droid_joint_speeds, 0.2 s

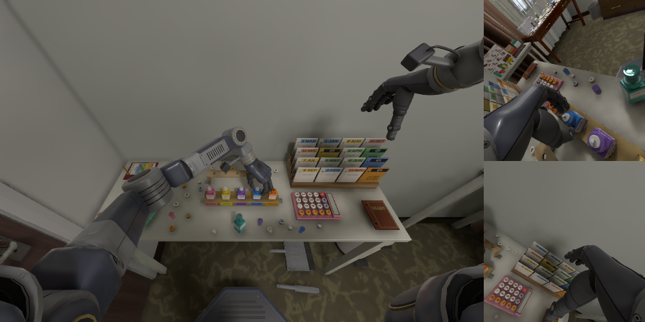R joints 68 92 -50 96 80 -96 24, 484 -344 434, 0 0 -100, 100 0 0, 96, tips 15 -12 123, 21 106 124, 4 106 125, -13 107 122, -28 104 102. L joints 0 65 -69 43 95 -80 -86, 502 -65 95, 0 1 -100, 51 86 1, 35, tips 14 -22 124, 24 -72 126, 6 -72 125, -10 -41 62, -22 -40 57. Torso joints 634. Base. Head 0 48. Camera 114 -3 694, 67 0 -74, 0 -100 0

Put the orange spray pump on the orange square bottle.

[0.00, 0.00, 0.00, -0.01, 0.00, 0.00, -0.01, 0.00, 0.000, 0.000, 0.000, 0.000, 0.000, 0.000, 0.000, 0.000, 0.000, 0.000, 0.000, 0.000, 0.000, 0.000, 0.000, 0.68, -0.31, -0.27, 1.17, -0.56, 0.95, 1.90, 0.64, 0.000, 0.000, 0.000, 0.000, 0.000, 0.000, 0.000, 0.000, 0.000, 0.000, 0.000, 0.006, 0.000, 0.000, 0.000, -0.001, 0.000, 0.000, 0.00, 0.00, 0.00]
